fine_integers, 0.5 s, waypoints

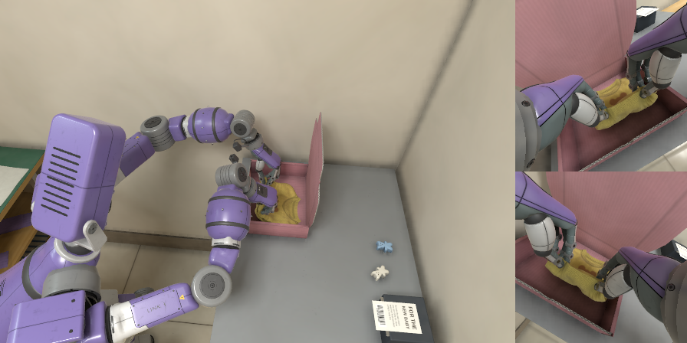R 619 122 88, -4 22 -97, 96 -28 -10, 0, tips 18 44 122, 23 60 126, 5 57 125, -13 51 122. L 656 212 89, -18 -14 -97, -89 44 10, 0, tips 19 -43 123, 21 -58 127, 6 -55 126, -12 -48 122. Base. Camera 416 -528 1002, 19 64 -74, 96 -27 1
61888,12244,8758,-23564,-17525,-1546,0,1766,4431,12245,2269,5981,12638,460,5662,12508,-1285,5081,12188,65553,21223,8937,15570,-24597,318,0,1868,-4347,12288,2108,-5812,12680,604,-5542,12621,-1215,-4850,12158,0,0,0

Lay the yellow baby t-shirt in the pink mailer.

61309,12404,7958,-23285,-17207,-1041,0,2095,7704,10277,1910,3265,11354,496,4446,11892,-1285,5071,12188,64975,21384,8137,15496,-24339,-283,0,2070,-7820,10214,1871,-2980,11258,520,-4166,11905,-1214,-4839,12157,8,-11,0
